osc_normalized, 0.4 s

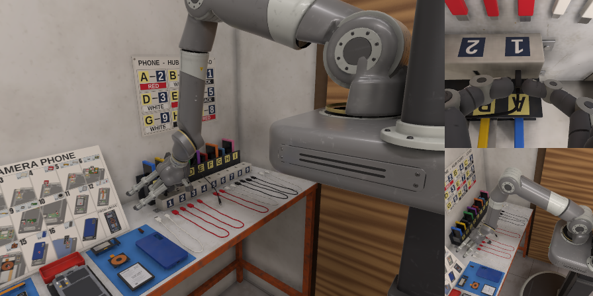R 713 23 842, 59 0 -80, 6 100 4, 10, tips 0 -19 157, 30 125 156, 0 14 159, -30 126 156. Base. Camera -108 535 1267, 68 -68 -27, -72 -70 -4

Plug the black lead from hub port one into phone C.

[-0.015, 0.000, 0.007, 0.000, 0.000, 0.000, 0.75, 0.000, -0.005, 0.007, 0.000, -0.006, 0.000, 0.000, 0.016, 0.007, 0.000, -0.008, 0.010, 0.000, 0.000, 0.000]
